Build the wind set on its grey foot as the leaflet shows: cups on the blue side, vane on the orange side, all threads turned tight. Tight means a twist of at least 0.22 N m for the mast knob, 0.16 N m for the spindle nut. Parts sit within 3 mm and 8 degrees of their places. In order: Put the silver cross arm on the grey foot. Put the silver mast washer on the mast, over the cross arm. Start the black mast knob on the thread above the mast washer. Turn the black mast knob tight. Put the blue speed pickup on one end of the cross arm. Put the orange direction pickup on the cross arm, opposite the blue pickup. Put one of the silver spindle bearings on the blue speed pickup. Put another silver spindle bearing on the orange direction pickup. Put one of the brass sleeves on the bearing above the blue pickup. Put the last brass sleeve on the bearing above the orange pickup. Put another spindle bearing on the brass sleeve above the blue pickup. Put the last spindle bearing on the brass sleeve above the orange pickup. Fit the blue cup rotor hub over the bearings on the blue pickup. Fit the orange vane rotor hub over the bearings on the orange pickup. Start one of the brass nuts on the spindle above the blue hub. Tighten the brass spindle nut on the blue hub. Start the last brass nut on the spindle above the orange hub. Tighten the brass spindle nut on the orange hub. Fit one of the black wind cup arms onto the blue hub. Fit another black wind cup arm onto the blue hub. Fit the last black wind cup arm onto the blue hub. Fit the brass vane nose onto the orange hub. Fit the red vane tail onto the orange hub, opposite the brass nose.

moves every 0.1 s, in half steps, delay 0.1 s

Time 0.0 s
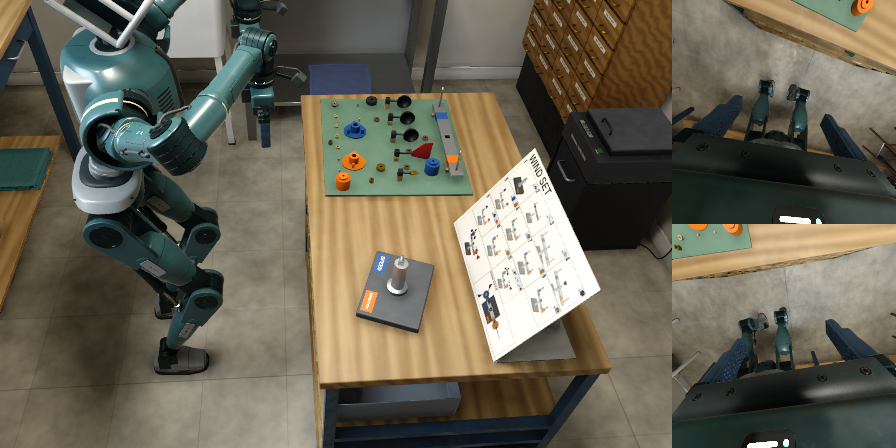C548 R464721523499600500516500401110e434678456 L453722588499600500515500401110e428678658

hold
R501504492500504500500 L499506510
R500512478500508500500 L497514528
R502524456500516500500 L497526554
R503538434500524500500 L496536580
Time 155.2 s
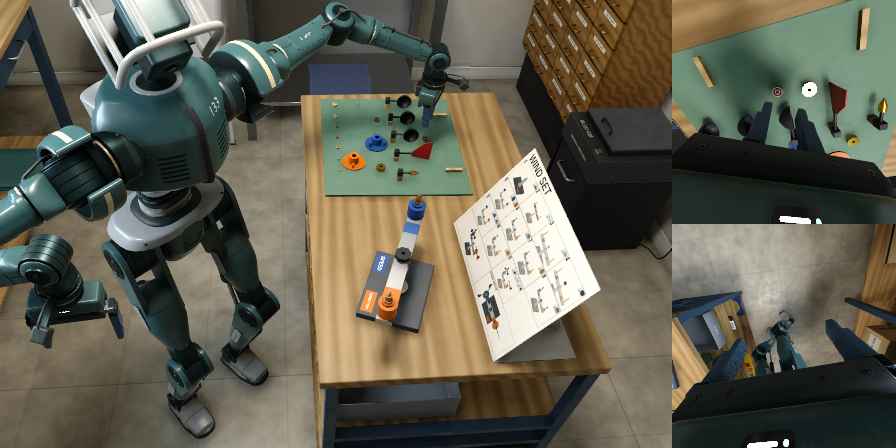C548 R396734392500600500402500481110e327708401 L577779608500600499461499408033e507698601

hold
hold
L500500500
L502512498
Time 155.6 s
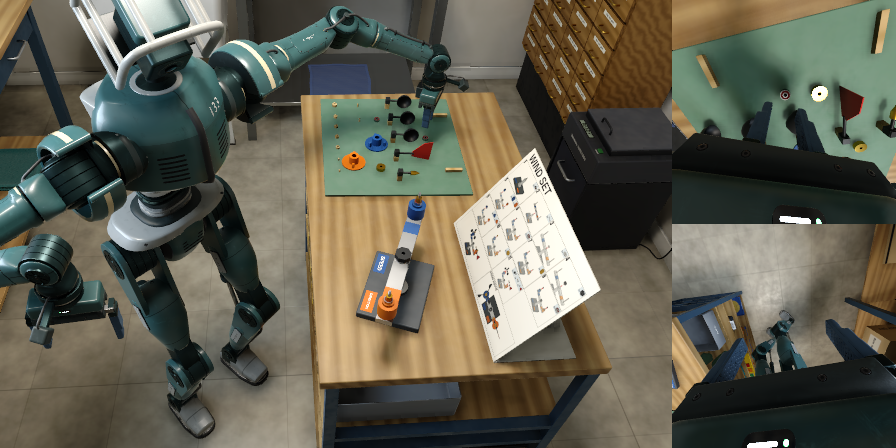C548 R396734392500600500402500481110e327708401 L578781610500600500462500408033e508699600

L504526496
L504540496502498500500
L502548500
L500550500500500500500
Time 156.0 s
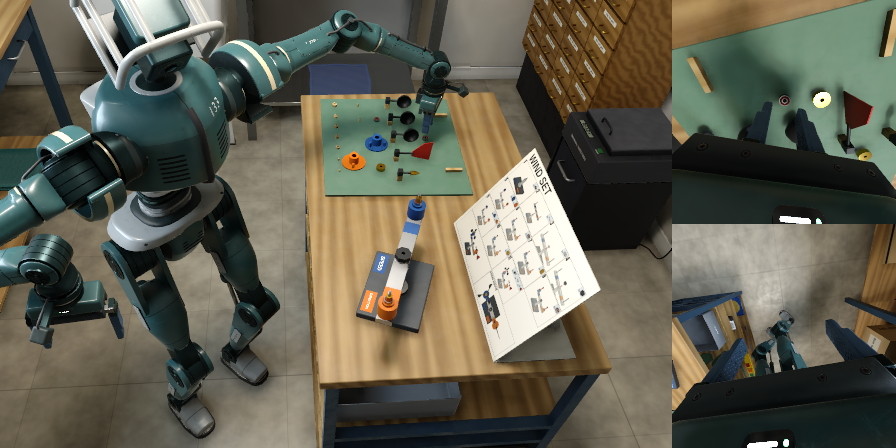C548 R396734392500600500402500481110e327708401 L578788609500600500463500407033e511701597

L500546500
L502534500
L500522500
L500510500
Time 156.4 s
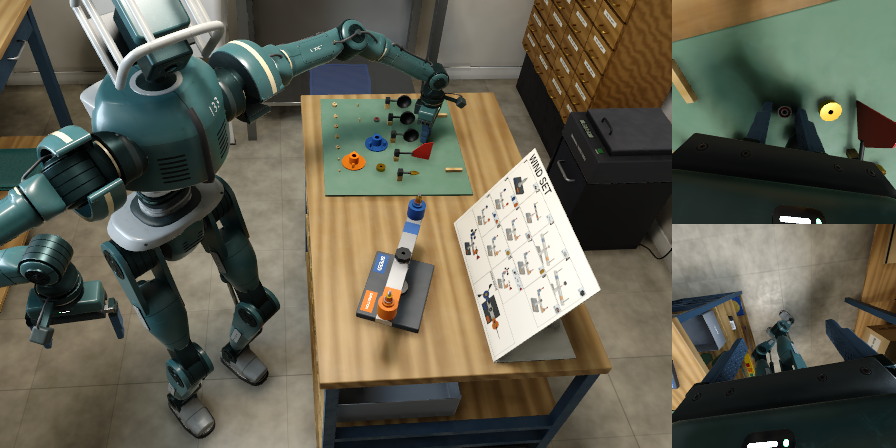C548 R396734392500600500402500481110e327708401 L578796609500600500462500407033e514704594

hold
hold
L500502500500500500467
hold
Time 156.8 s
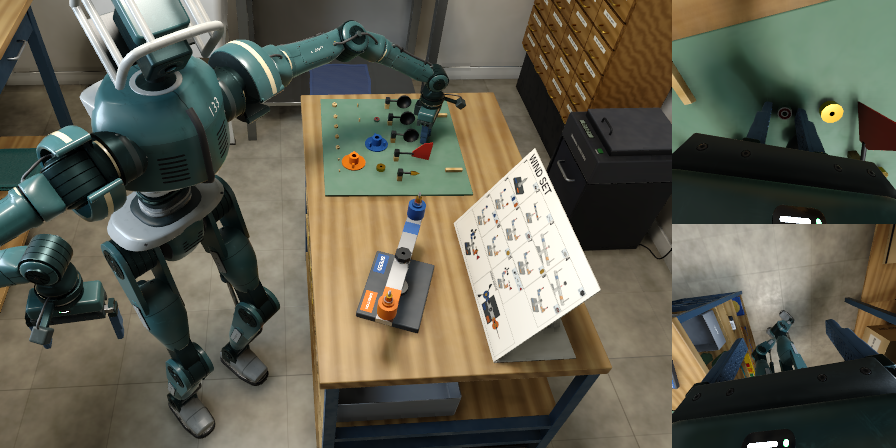C548 R396734392500600500402500481110e327708401 L578796609500600500462500407028e515704593

hold
hold
hold
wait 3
L500484500
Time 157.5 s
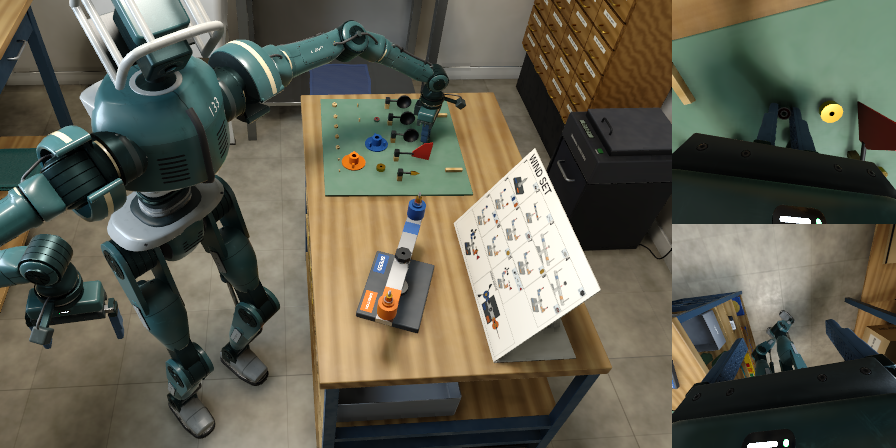C548 R396734392500600500402500481110e327708401 L578796609500600500462500407018e515705593

L500462500
L500434500
L498418496
L493420469
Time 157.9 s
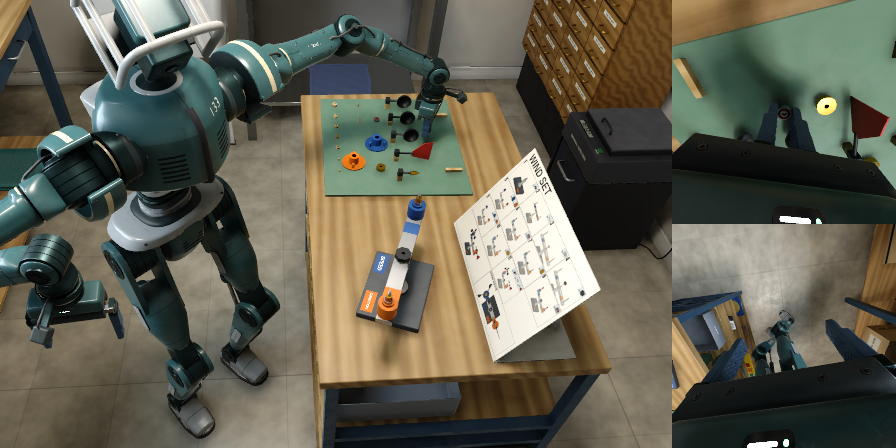C548 R396734392500600500402500481110e327708401 L578786609500600500462500407018e510700599

Re502500500 L488432440e465486531
L484446416
L484454404
L482460398500498500500
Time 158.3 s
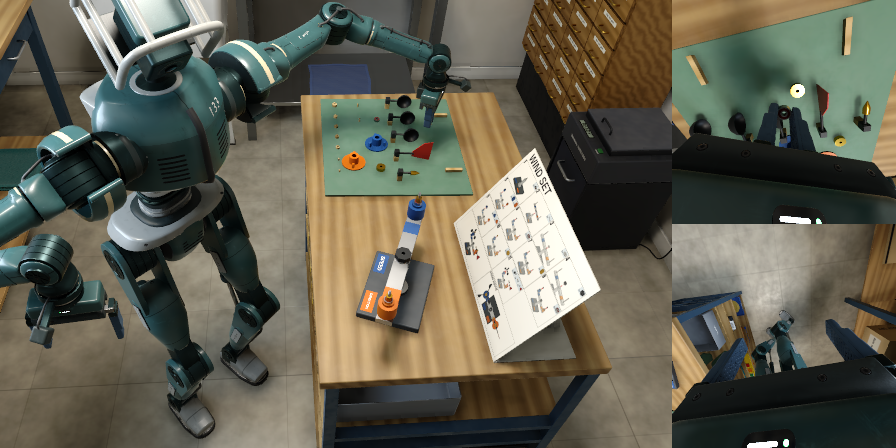C548 R396734392500600500402500481110e327708401 L576773596500600500462501407018e503697604

L480462396
L480464396
L480464396498500502500
L480464396498498502500
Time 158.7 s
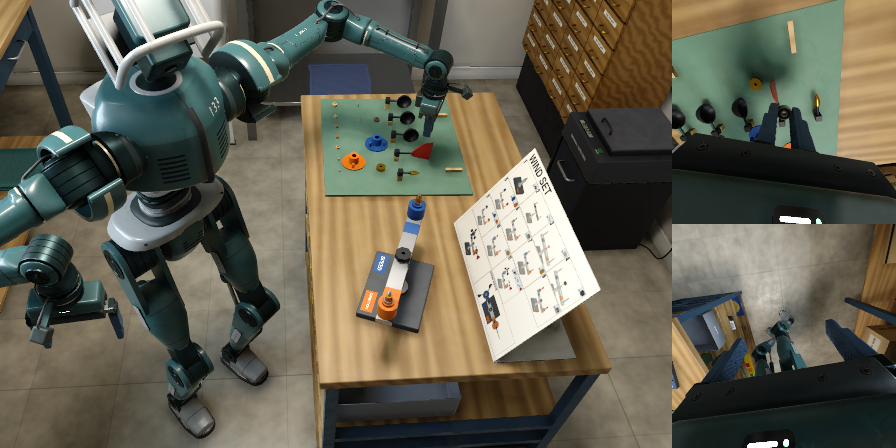C548 R396734392500600500402500481110e327708401 L572765574501600501463501407018e504697603

L480464396
L480464396
L480464396
L480464398
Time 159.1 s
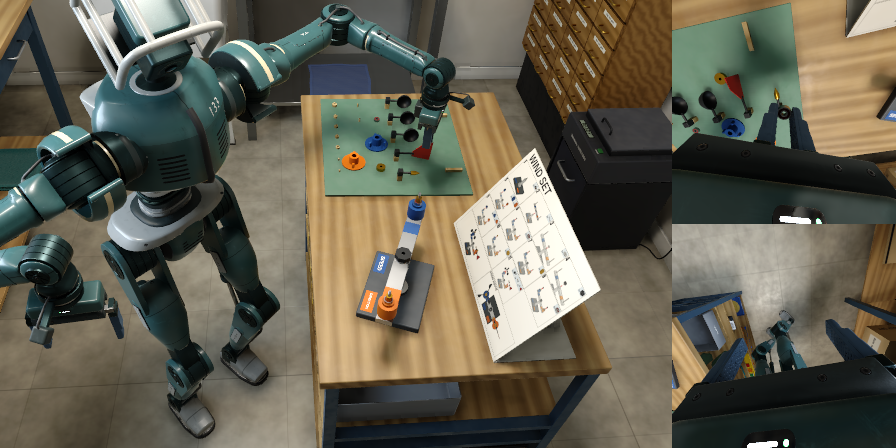C548 R396734392500600500402500481110e327708401 L568757552500600500464501407018e510698598

L480464398
L482464398500498500500
L482462396e548500446
L480462396498498502500e546496442
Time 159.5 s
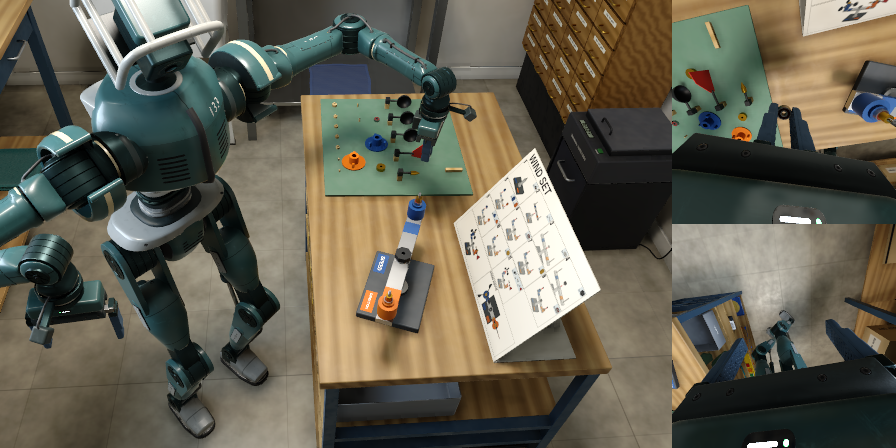C548 R396734392500600500402500481110e327707401 L564749531500600501465501406018e519699588

Re500498500 L480464396e545494434
L480470396e543496430
L480476399
L484492420
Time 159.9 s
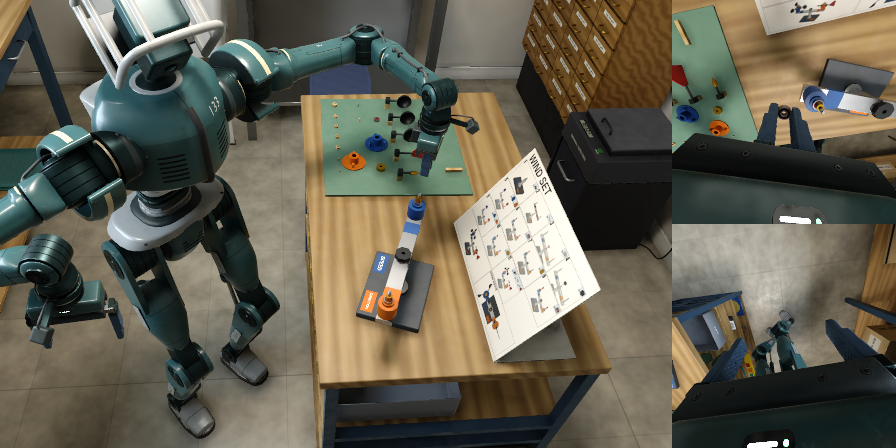C548 R396734392500600500402500481110e327707401 L560742509500600500465500406018e528698574

L489506447
L497510474
hold
L500500500
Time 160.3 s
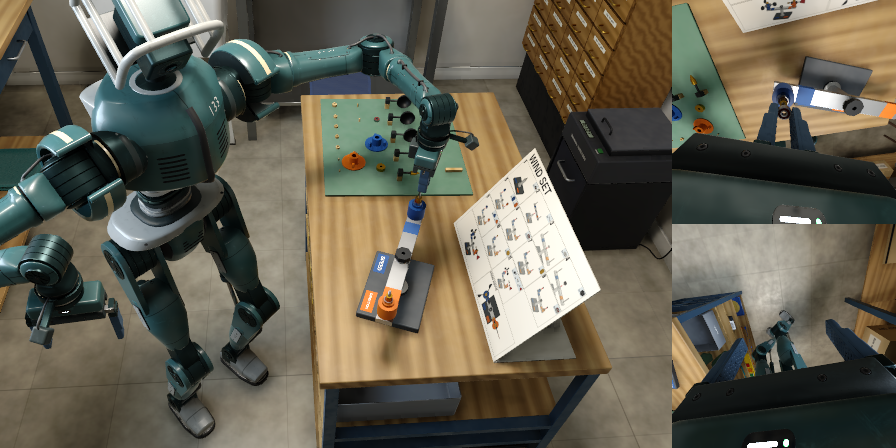C548 R396734392500600500402500481110e327707401 L558743499500600500465500406018e530699568

hold
hold
L498504502
L494508503
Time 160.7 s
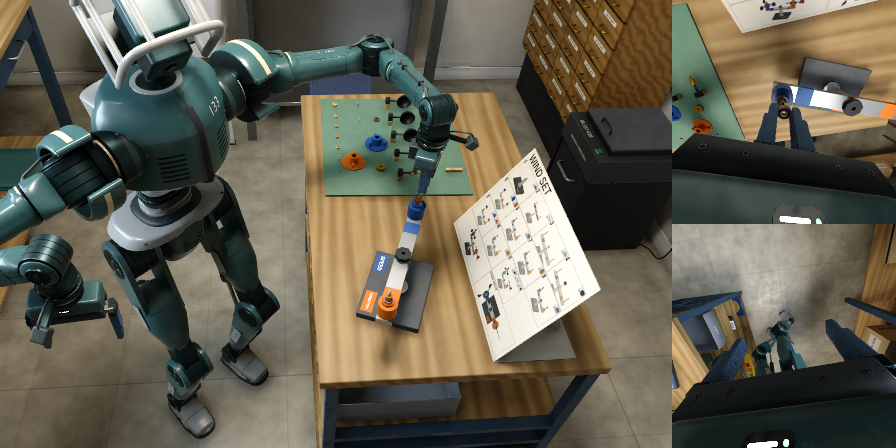C548 R396734392500600500402500481110e327707401 L558743499500600500465500406018e530699569

L491512505
L491512505
L496512502
L500510500
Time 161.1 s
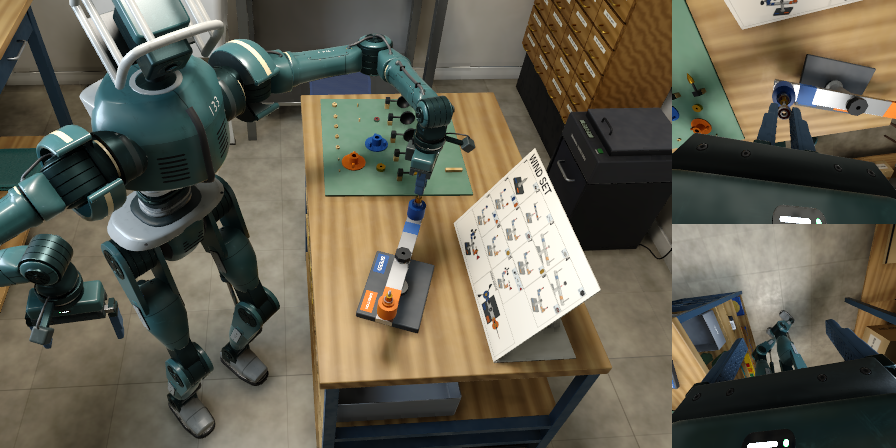C548 R396734392500600500402500481110e327707401 L556745500500600500465500406018e530699570

L500510500
L500510500
L500510500
L500510500
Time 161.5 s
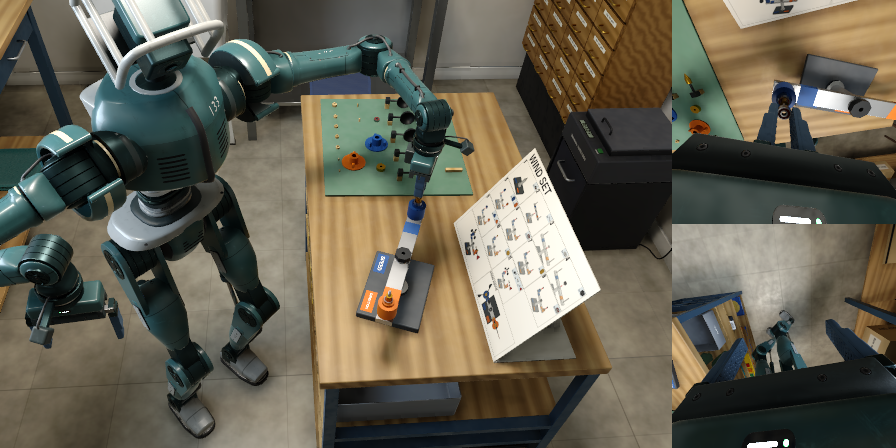C548 R396734392500600500402500481110e327707401 L556747500500600500465500406018e530700570

hold
hold
hold
L500506500
L500512500
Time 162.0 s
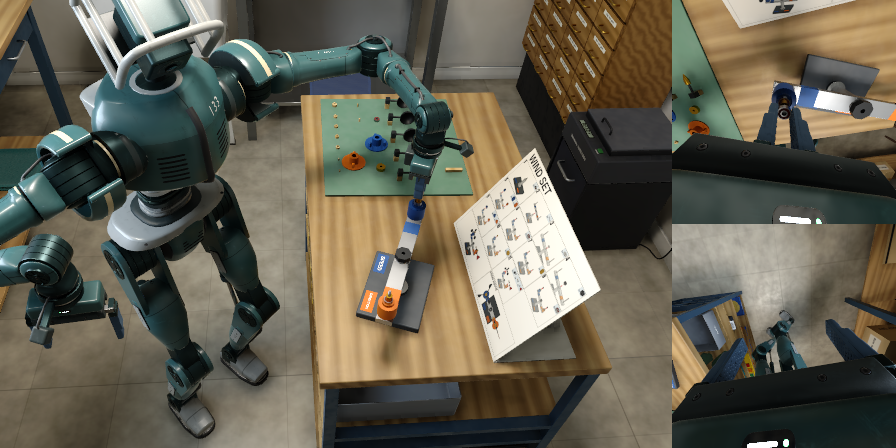C548 R396734392500600500402500481110e327707401 L556748500500600500465500406018e530700570

L500514500
L500512500
L500514500
L500514500500500500512
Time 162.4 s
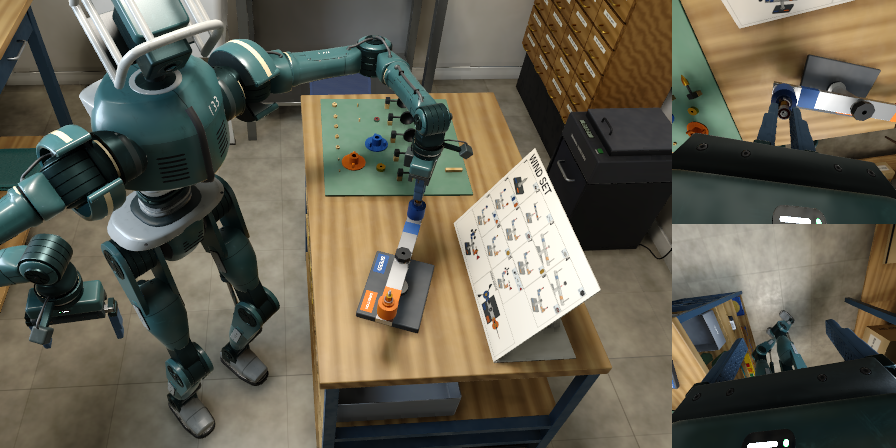C548 R395734392500600500402500481110e327707401 L556750500500600500465500406018e530701570

L500506500
hold
hold
hold
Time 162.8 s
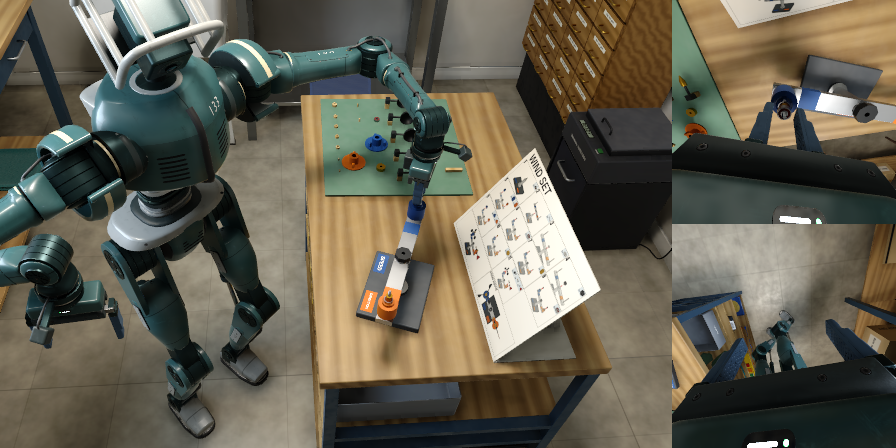C548 R396734392500600500402500481110e327707401 L556751500500600500465500406030e529701571

hold
L500480500
L498462504500500500503
L495454528
L492462558
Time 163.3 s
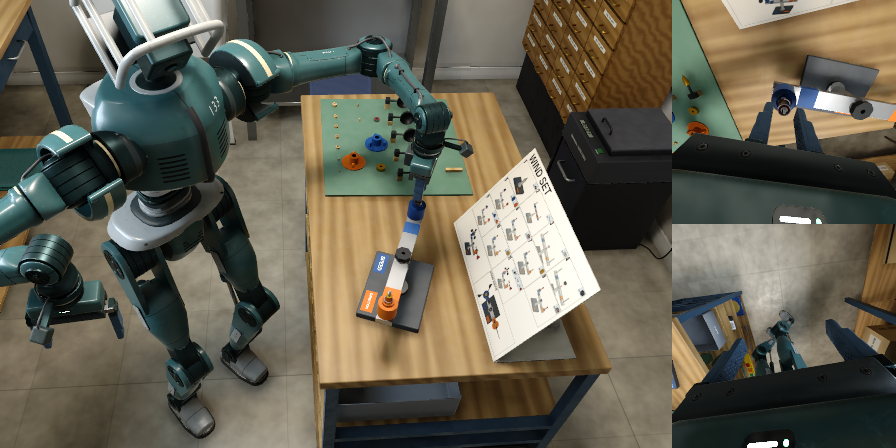C548 R396734392500600500402500481110e327707401 L556746501500600500465500406033e529700572

L491482586
L490504601
L489524607
L489534605
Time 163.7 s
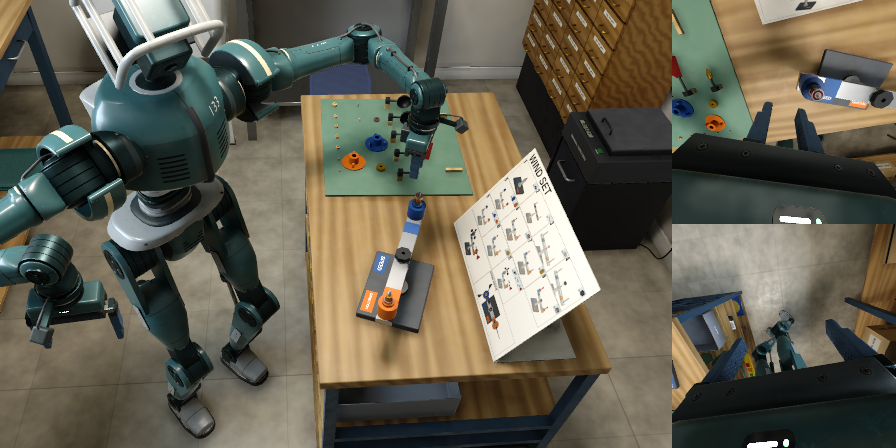C548 R396734392500600500402500481110e327707401 L554744519500600499465500406033e519698588

L490538603502500500500
L490538603
L487536605e430494561
L487536605e428494553
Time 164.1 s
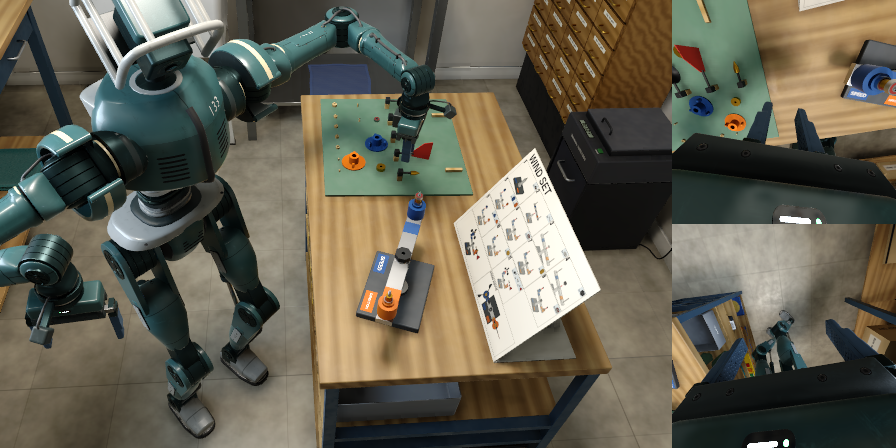C548 R396734392500600500402500481110e327707401 L552752541500600500465500406033e505697603

L489536605e429490545
L489538605e432490539
L487538605
L490536603
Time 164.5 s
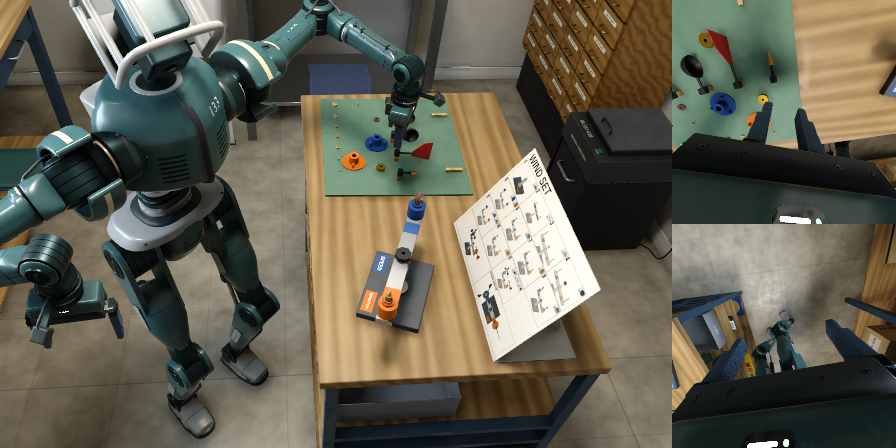C548 R396734392500600500402500481110e327707401 L549759563500600499465500406033e490695611

L489536605502500500500
L487538605
L487538605
L489536605
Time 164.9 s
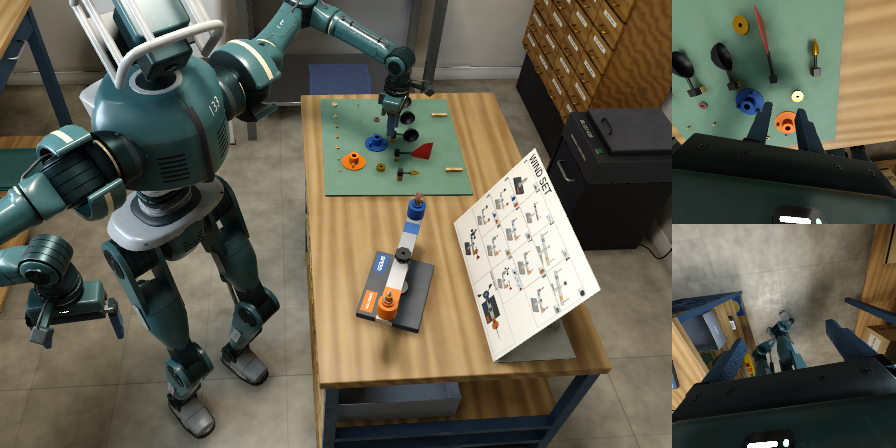C548 R396734392500600500402500481110e327707401 L547767585500600500465500406033e479693615

L490536603e467504509
L488536603e471508507
L488536603e483510504
L489538605e490512503
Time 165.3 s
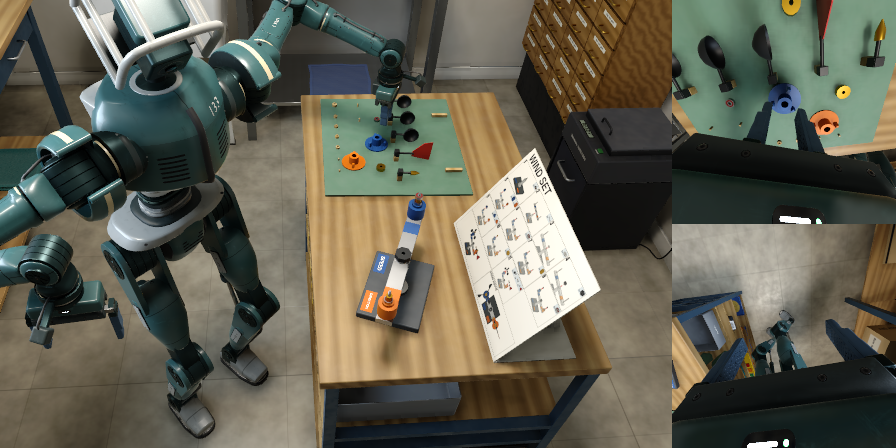C548 R396734392500600500402500481110e327708401 L544775606500600499465499406033e474694616

L490544600e496518502
L489548593
L493544570502500500500
L496534544
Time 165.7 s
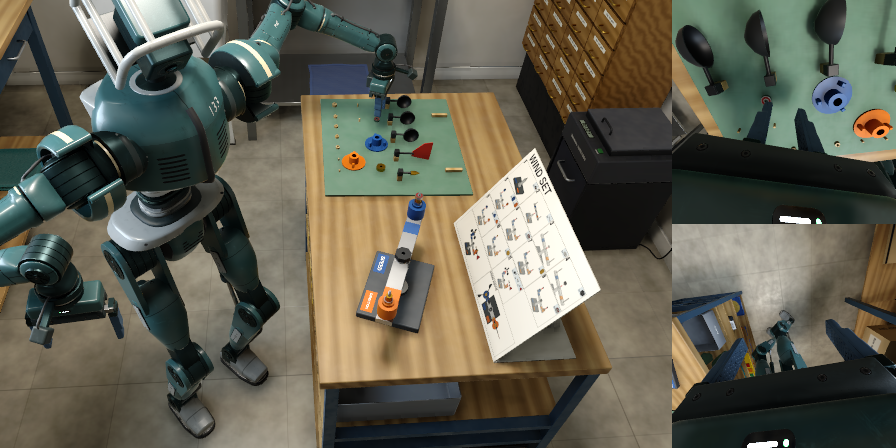C548 R396734392500600500402500481110e327707401 L542784627500600499466499406033e475698616

L498518520
hold
hold
hold
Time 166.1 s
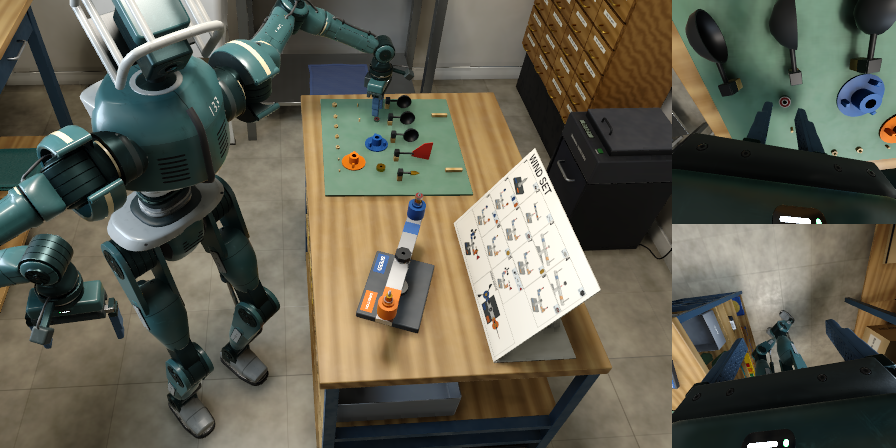C548 R396734392500600500402500481110e327707401 L542787631500600500465500406033e476699616

L500510500
L500522498
L502530496
L502534498
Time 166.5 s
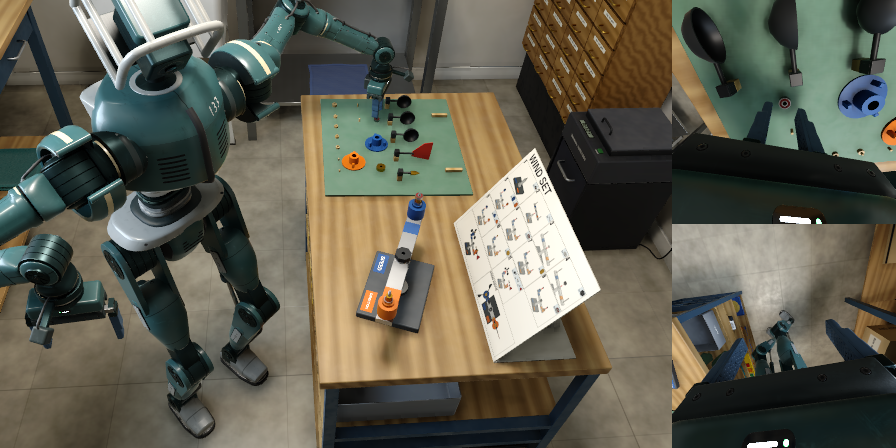C548 R396734392500600500402500481110e327707401 L542790630500600500465500406033e477700616

L500528500
L500520500
L500510500
hold
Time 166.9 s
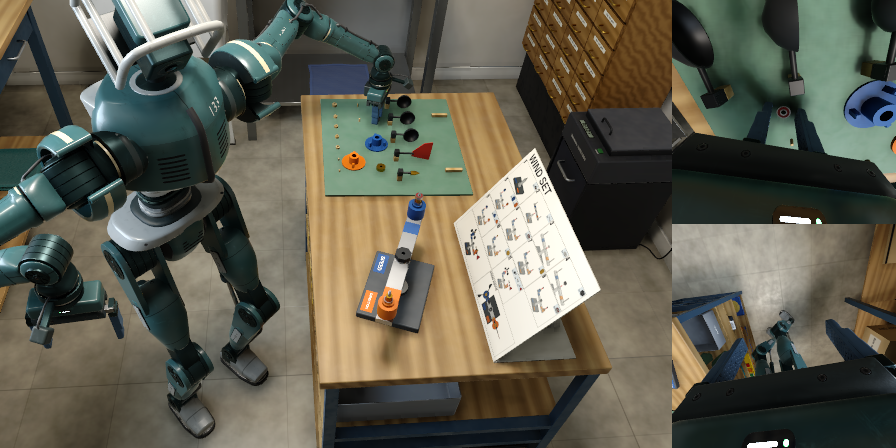C548 R396734392500600500402500481110e327707401 L542795630500600500465500406033e479702615

hold
L500500500500500500467
hold
hold
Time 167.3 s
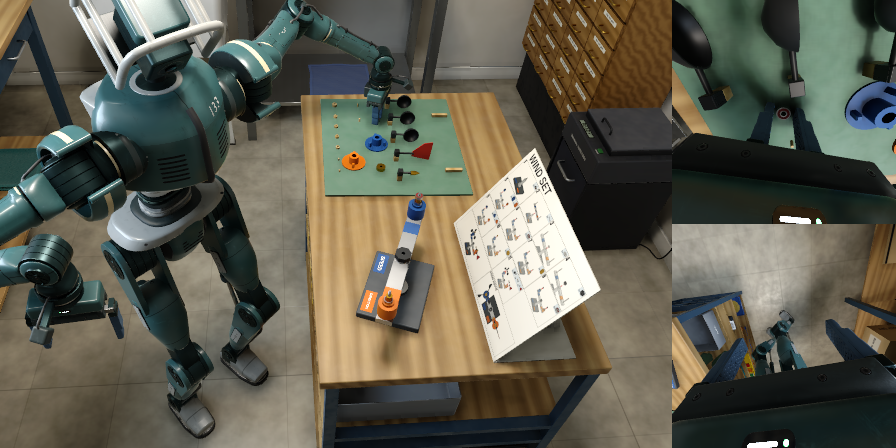C548 R396734392500600500402500481110e327707401 L542796630500600500465500406019e479702615

hold
hold
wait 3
L498478498
L499456492
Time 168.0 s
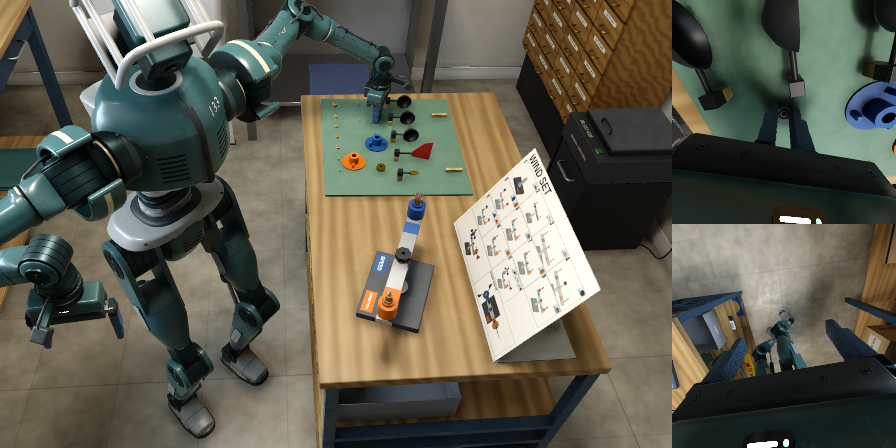C548 R396734392500600500402500481110e327707401 L542795630500600500465500406017e479701615

L499430474
L499420450
L498434419e471472505
L496458399
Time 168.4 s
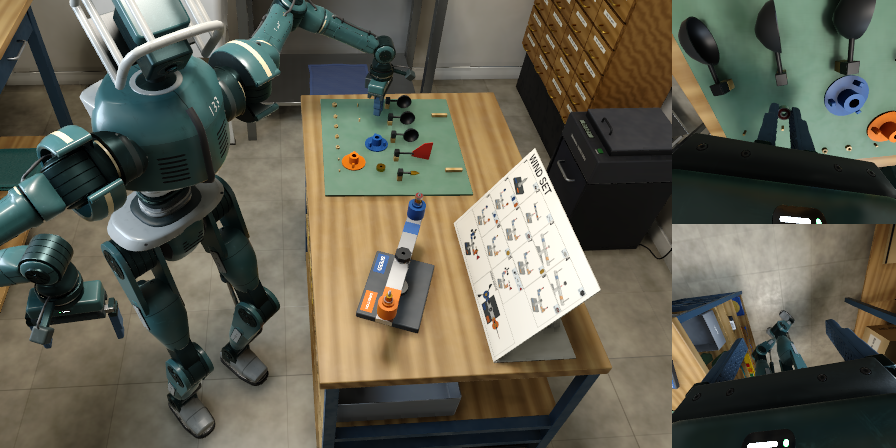C548 R396734392500600500402500481110e327707401 L542781623500600500466501406017e473695617

L497472387
L497476385
L497478385498502500500
L495478385e519498496
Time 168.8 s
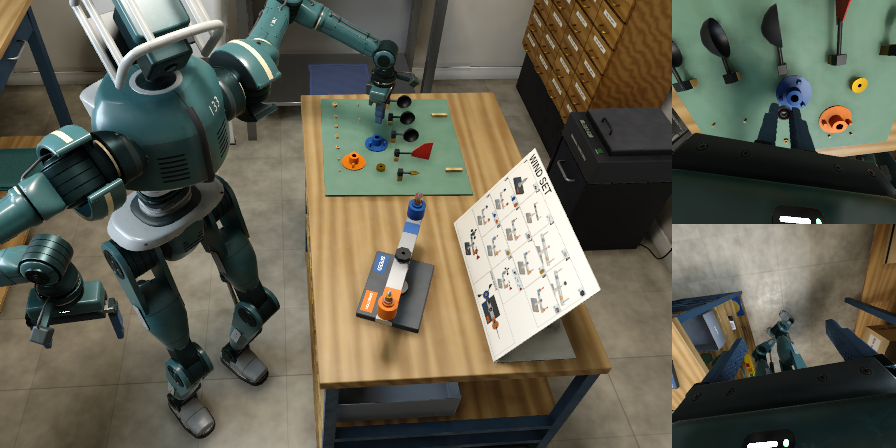C548 R396734392500600500402500481110e327707401 L541775599500600501465501406017e474692616

L495476385e529504493
L497476385e537508492
L497478387e545508488
L497478385e558510482
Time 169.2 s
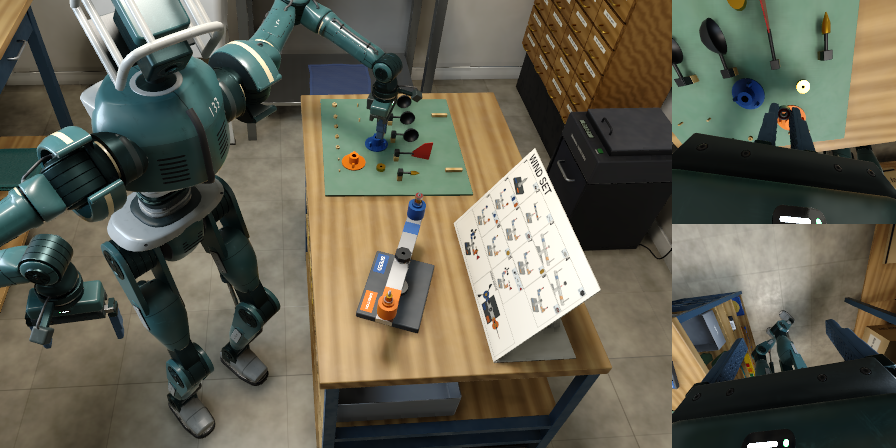C548 R396734392500600500402500481110e327707401 L540770576500600500465500406017e481693615

L497478385e562512478
L497476385e569514471
L495478387
L495476385
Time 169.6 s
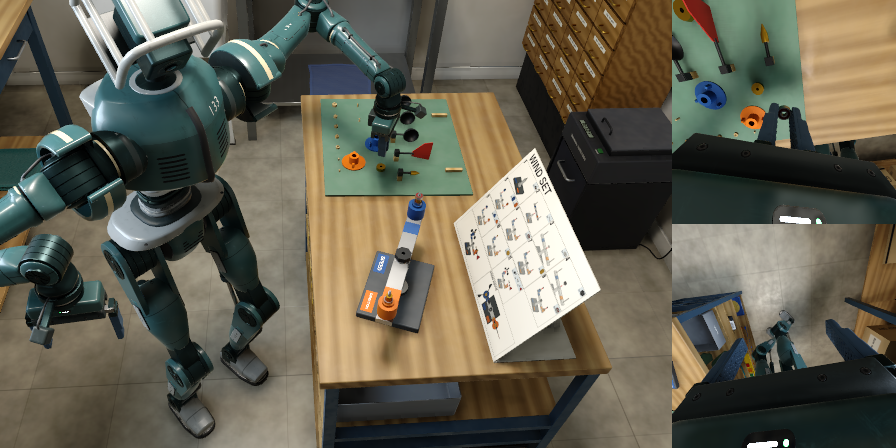C548 R396734392500600500402500481110e327707401 L539765552500600501465501406017e496696608

L497476385
L497476385
L495478387498502502500
L495478387
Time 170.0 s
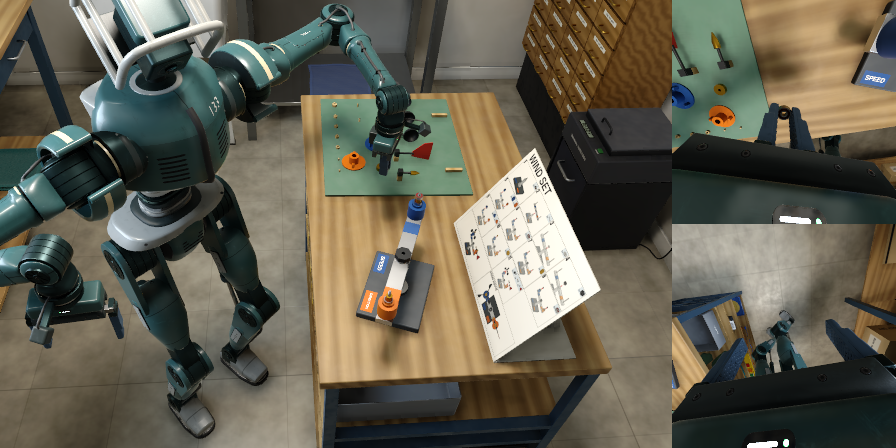C548 R396734392500600500402500481110e327707401 L539760528500600501465501407017e513699595

L495476387
L495476385
L497478385e560500400
L497478387
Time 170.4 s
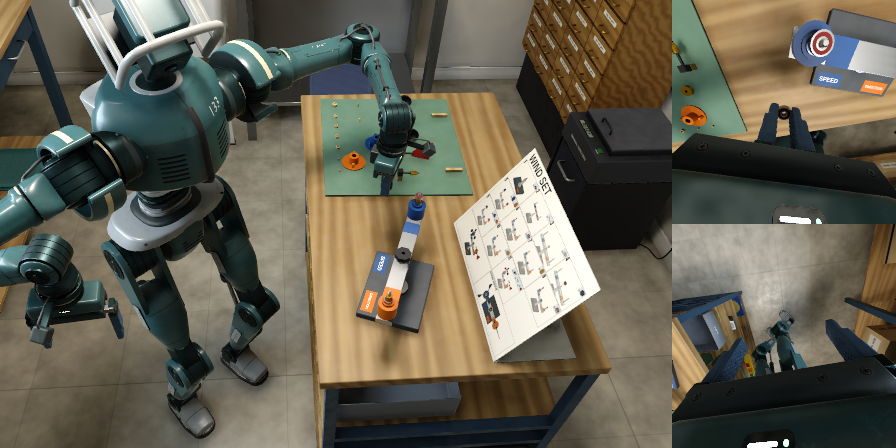C548 R396734392500600500402500481110e327707401 L538756504500600501464500407017e527701575

L495476387
L495476387
L495476385
L495478387
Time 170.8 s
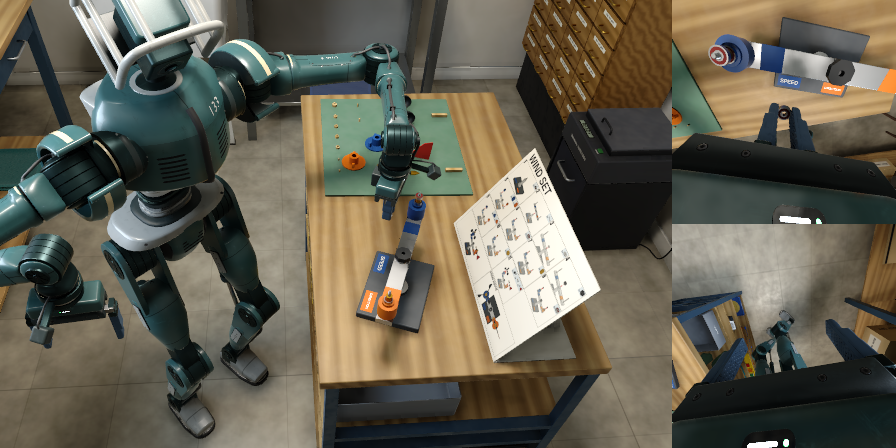C548 R396734392500600500402500481110e327707401 L537751481500600501464501407017e535700552

L495478387498502500500e507488390
L497476387e499484389
L497476387e489482390
L497478387
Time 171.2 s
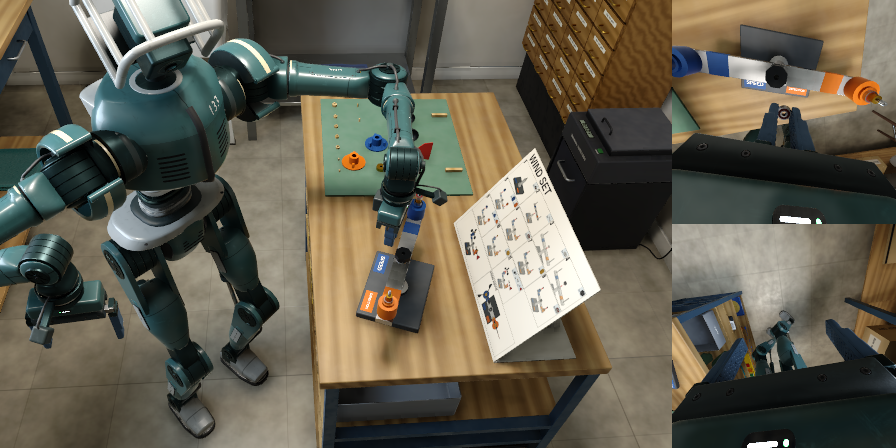C548 R396734392500600500402500481110e327707401 L536746457499600501463500407017e535697528

L497478387
L497482391
L497492413
L500504440
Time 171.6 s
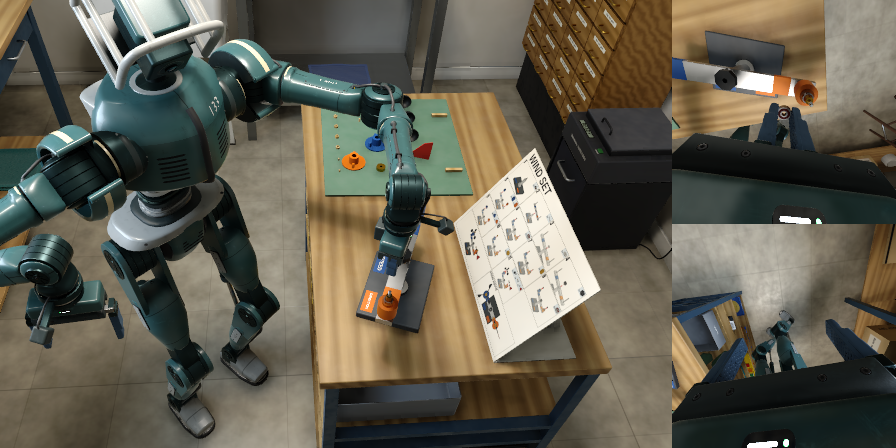C548 R396734392500600500402500481110e327707401 L535742434500600501463500407017e527695506

L503506470
hold
hold
hold
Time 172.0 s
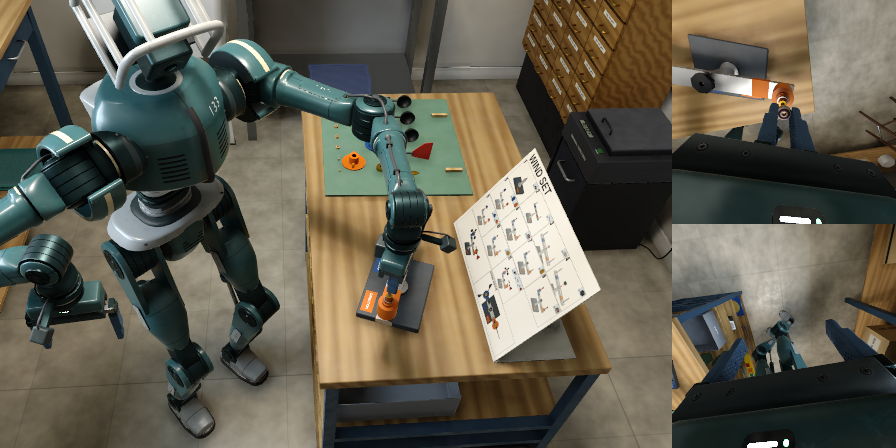C548 R396734392500600500402500481110e327707401 L535743428500600500463500407017e525695502

L498506502
L494510501
L494512503
L496510504
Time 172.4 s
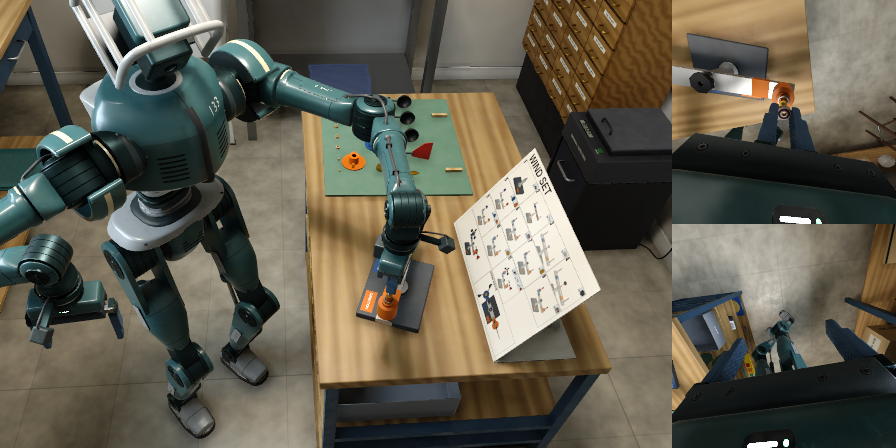C548 R396734392500600500402500481110e327707401 L534744428500600500463500407017e526696503

L498510502
L498510500
L498512500
L500512500
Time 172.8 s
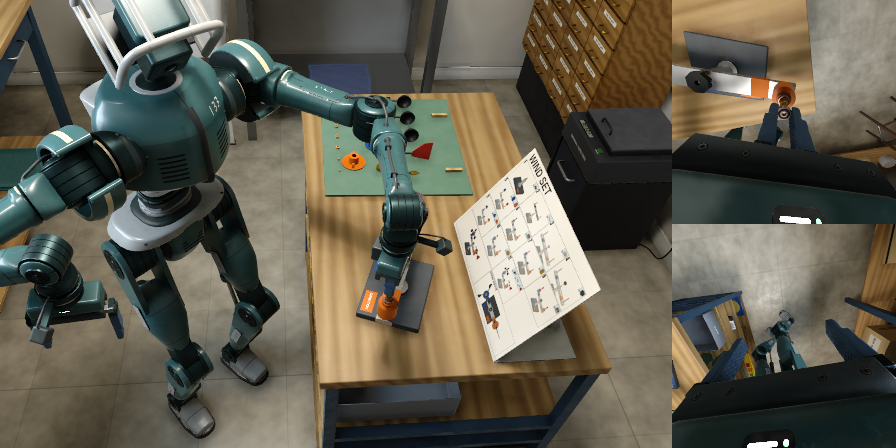C548 R396734392500600500402500481110e327707401 L534746429500600500463500407017e526697503

L500512500
L500510500
hold
hold
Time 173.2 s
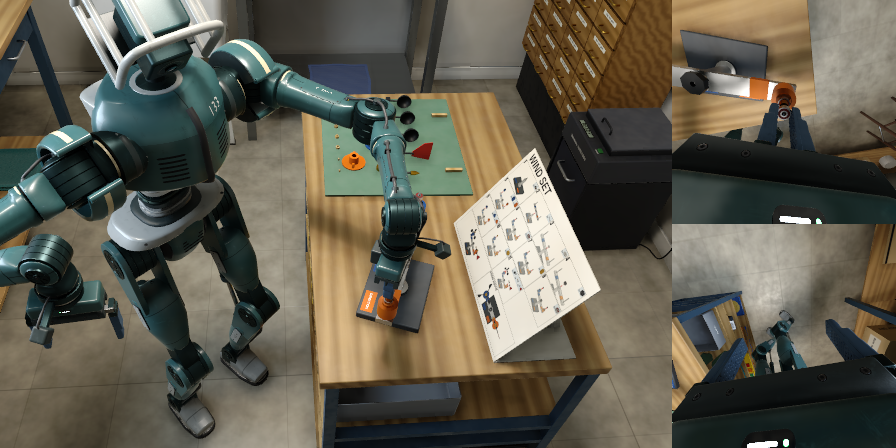C548 R396734392500600500402500481110e327707401 L534748429500600500463500407017e526698503

hold
L500506500
L500512500
L500514500
L500514500
